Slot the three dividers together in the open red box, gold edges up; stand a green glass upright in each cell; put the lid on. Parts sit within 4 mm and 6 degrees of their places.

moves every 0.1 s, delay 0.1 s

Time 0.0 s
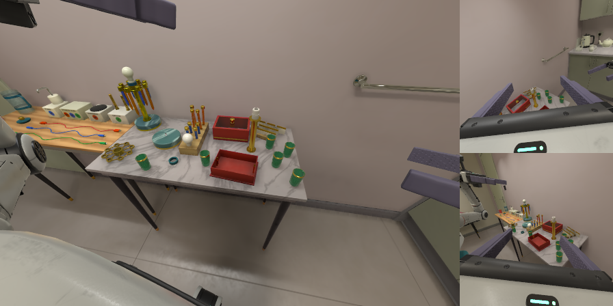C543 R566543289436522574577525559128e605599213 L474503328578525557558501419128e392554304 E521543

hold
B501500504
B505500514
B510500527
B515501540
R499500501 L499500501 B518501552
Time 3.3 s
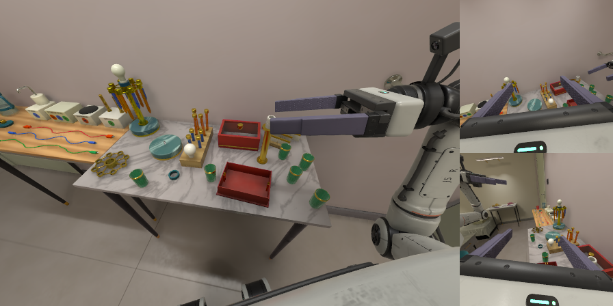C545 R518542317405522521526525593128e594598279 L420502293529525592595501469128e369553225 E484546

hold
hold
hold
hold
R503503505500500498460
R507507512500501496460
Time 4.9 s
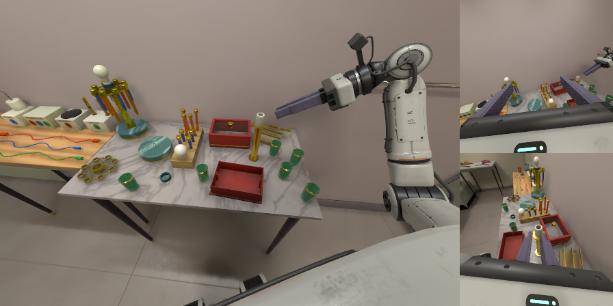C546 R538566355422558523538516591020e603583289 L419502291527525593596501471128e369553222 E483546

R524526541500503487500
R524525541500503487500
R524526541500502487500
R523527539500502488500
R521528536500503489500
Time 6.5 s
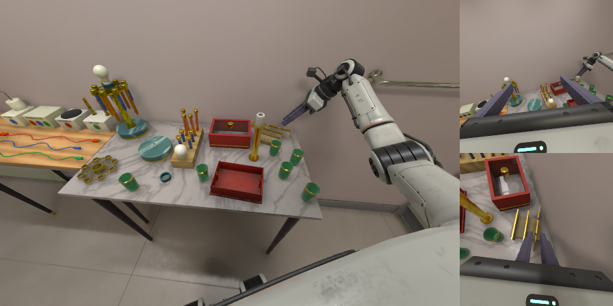C546 R561601393454585525548500588020e595568305 L419502291527525593596501471128e369553222 E483546

R500514500
R500521500
R500523500
R500521500
R500517500
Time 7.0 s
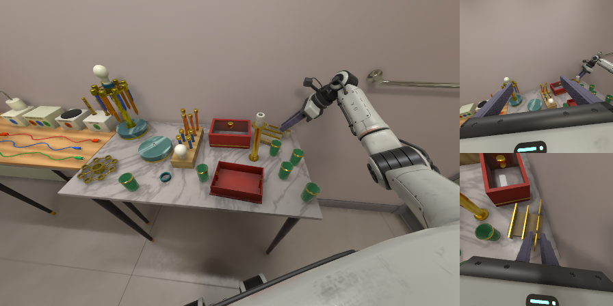C546 R561611393454585525548500588020e595571303 L419502291527525593596501471128e369553222 E483546

R500509500
hold
hold
R500500500500500500480
hold
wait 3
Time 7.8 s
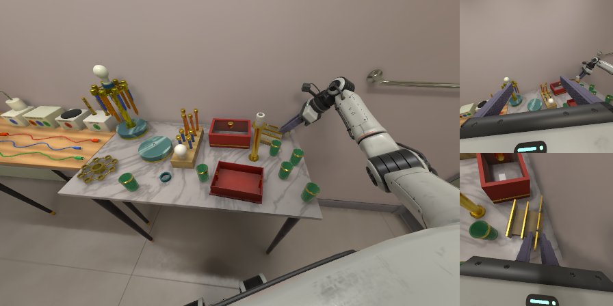C546 R561614393453585525548500588010e595572303 L419502291527525593596501471128e369553222 E483546

hold
R500498500
R500492500
R501484499
R502474493
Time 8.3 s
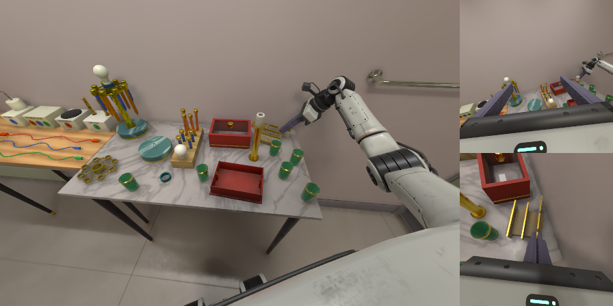C546 R561611393453585525548500588002e595571303 L419502291527525593596501471128e369553222 E483546

R504467486500499500500
R508469473500498500500e518501487
R510477462500497500500
R513486454499496500500
R514492450499496500500
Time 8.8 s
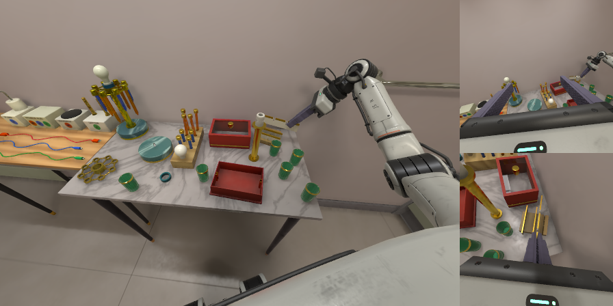C546 R565597380454585525545499589002e607572294 L419502291527525593596501471128e369553222 E483546

R513496448499496500500e530506463
R511499446498495500500e526506462
R506501445498495500500
R498501446499494500500e522500461
R485501449499494499500e514502469
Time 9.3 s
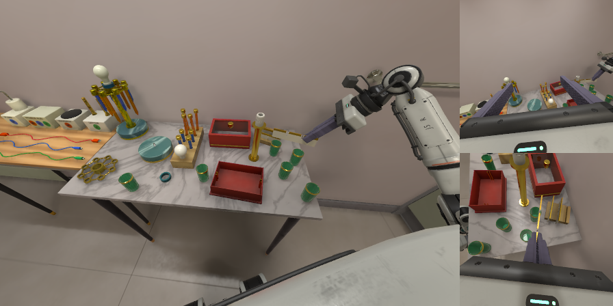C546 R570595354453585521539499592002e619574277 L419502291528525593596501471128e369553222 E483546

R473501454498494499500
R462501463498494500500
R454501472499494500500
R449500480499495500500
R448500486499496501500e489499524
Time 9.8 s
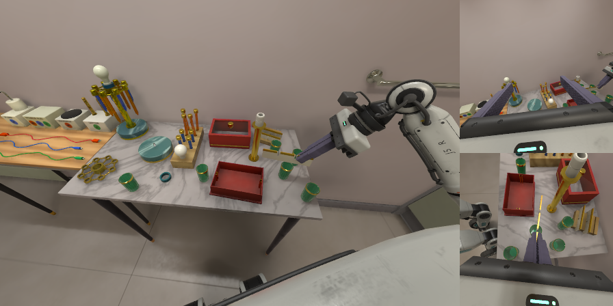C546 R554596332453587515529499596002e622576269 L419502291527525593596501471128e369553222 E483546

R447501490500496501500e482505529
R448503492500496501500e475510530
R451505493500496501500e470514528
R456508493500497501500
R469511495
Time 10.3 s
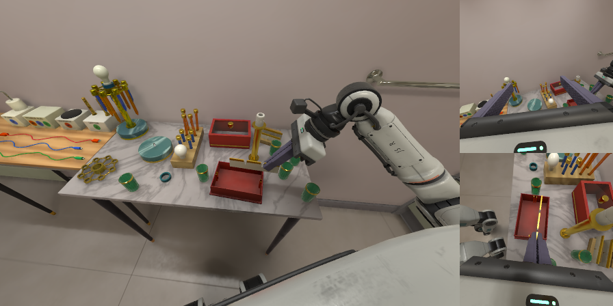C546 R527597326452587511522500598002e612579284 L419502291527525593596501471128e369553222 E483546

R483510498500499500500
R493506499
hold
hold
hold
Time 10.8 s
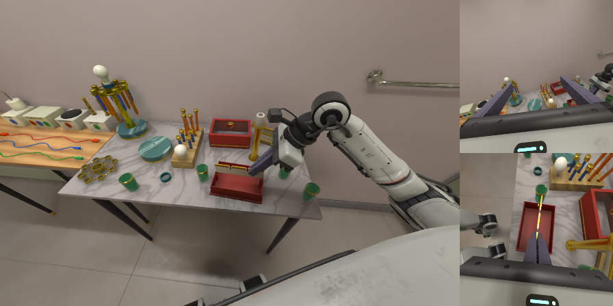C546 R517601324452587510520500598002e606582287 L419502291527525593596501471128e369553222 E483546

hold
R501502500
R503504500501499501500
R503505500
R501505500
R499504500
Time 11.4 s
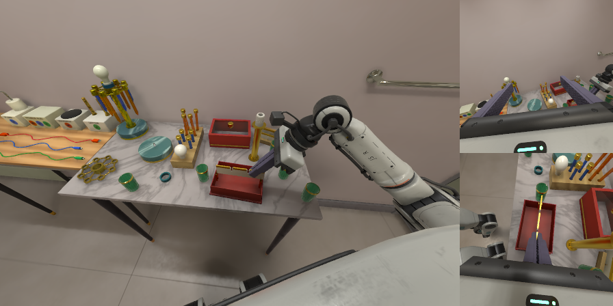C546 R518603324451587510519499598002e607583285 L419502291527525593596501471128e369553222 E483546

R497503500
R498503500
R500504501500500501500
R501505500500500502500
R501505500500500503500
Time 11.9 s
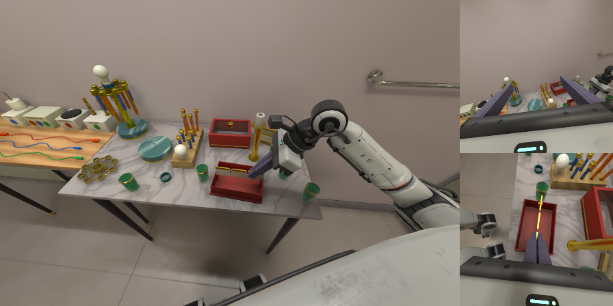C546 R518605324450586510519500598002e608583284 L419502291527525593596501471128e369553222 E483546

R501505500501500502500
R501505500501500501500
R500506500
R500506500
R500506499
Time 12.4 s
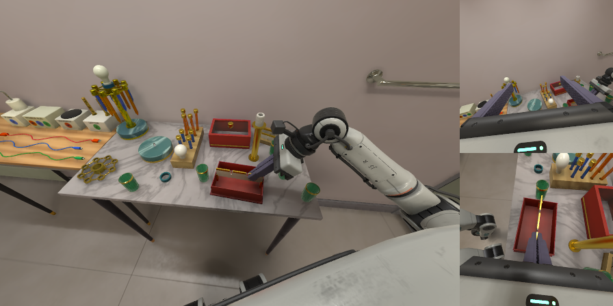C546 R518608324448585511519499598002e610584281 L419502291527525593596501471128e369553222 E483546

R500505500
R500505500
R500506500
R500506500
R500506500
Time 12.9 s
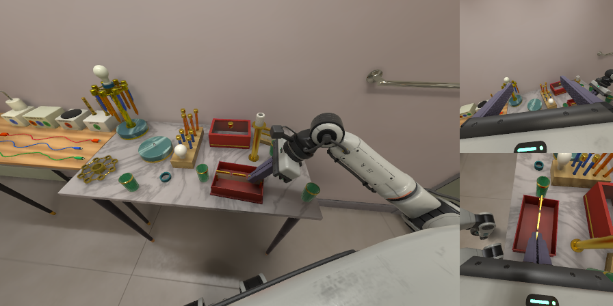C546 R518611324448585511519499598002e610585279 L419502291527525593596501471128e369553222 E483546

R500505500
R500505500
R500506500
R500506500
hold
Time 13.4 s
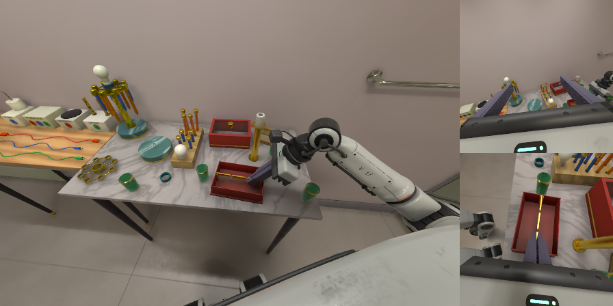C546 R518614324448585511519499598002e610586278 L419502291527525593596501471128e369553222 E483546

hold
hold
R500501500499500500518
hold
hold
hold
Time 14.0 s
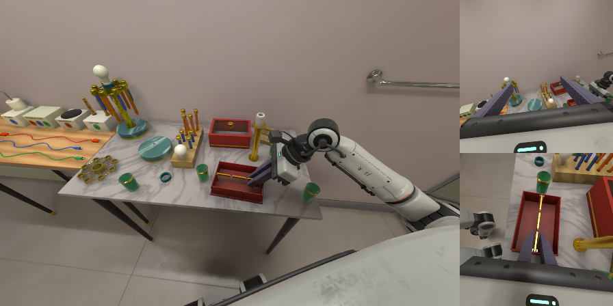C546 R518614324448585510519500598020e610586278 L419502291527525593596501471128e369553222 E483546

R500496500
R500489500
R502479501
R506470503501501500500e500492510
R517470508500502500500e506488506
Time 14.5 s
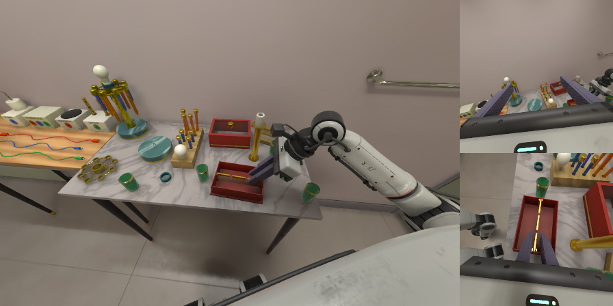C546 R519608324448585510520500598020e610584280 L419502291527525593596501471128e369553222 E483546

R531477515499504500500e513484499
R541486522500505499500
R546494525500506499500
R544498530499506498500
R540500536499507498500
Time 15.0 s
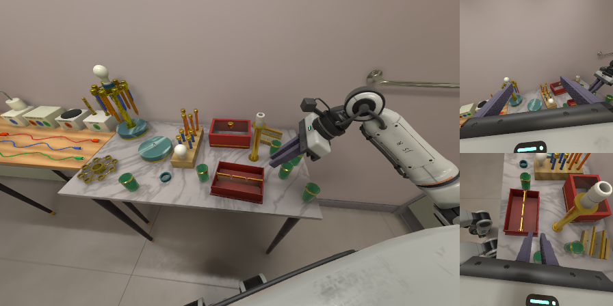C546 R540599337451586515529500596020e619575277 L419502291527525593596501471128e369553222 E483546

R531500543500508498500
R521501549500508498500e487499521
R510501553500507498500e477502531
R500501554500506498500e471501535
R495503552500506498500
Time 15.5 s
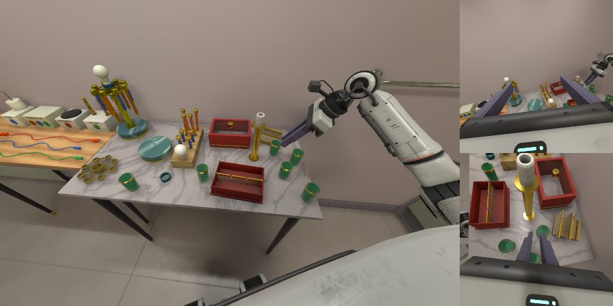C546 R550599363455587520541501591020e611573290 L419502291527525593596501471128e369553222 E483546

R493507548500506498500
R494511537501505498500
R496513522501503499500
R498510510
R499504504
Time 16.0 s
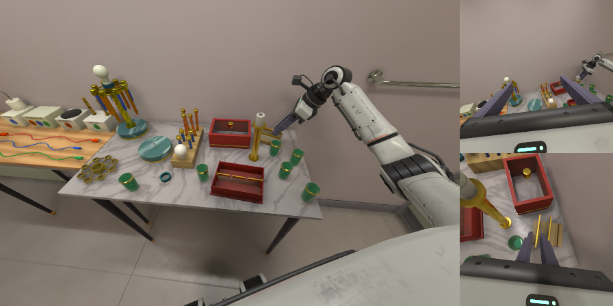C546 R548604379458588522547501588020e601572299 L419502291527525593596501471128e369553222 E483546

R499501501
hold
hold
R499504500
R498509501500501499500
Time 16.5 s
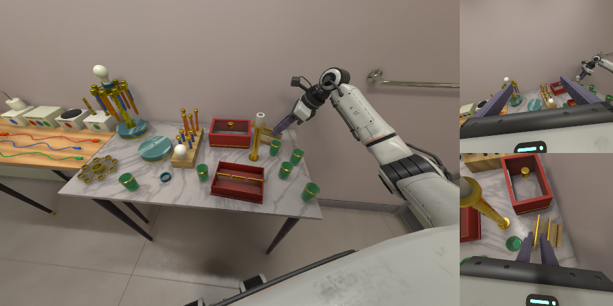C546 R548605380458588522547500588020e600573299 L419502291527525593596501471128e369553222 E483546

R498515501
R499518500
R500517500
R500512500
R500507500
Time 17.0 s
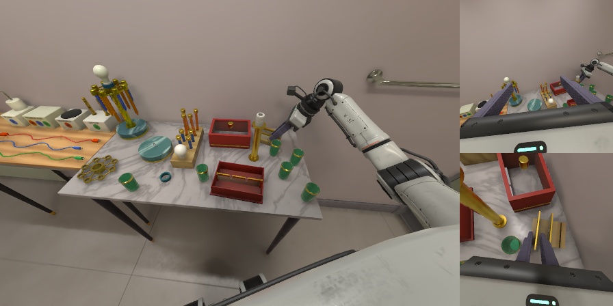C546 R548613380459588523548500588020e600575297 L419502291527525593596501471128e369553222 E483546

hold
hold
R500499500500500500480
hold
hold
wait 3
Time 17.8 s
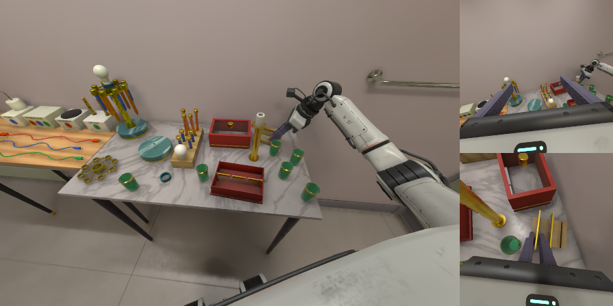C546 R548614380459588523548500588002e600576297 L419502291527525593596501471128e369553222 E483546

R500499500
R500493500
R500485499
R500474496500501500500e500495503
R500465491500504500500
